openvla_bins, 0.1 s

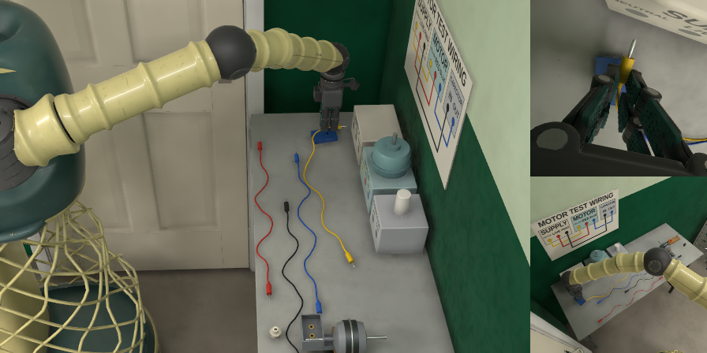R 191 -158 2004, 1 73 69, 5 69 -73, 11. Camera 1323, 0 -73 -69

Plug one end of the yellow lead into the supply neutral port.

129 128 128 129 128 129 1
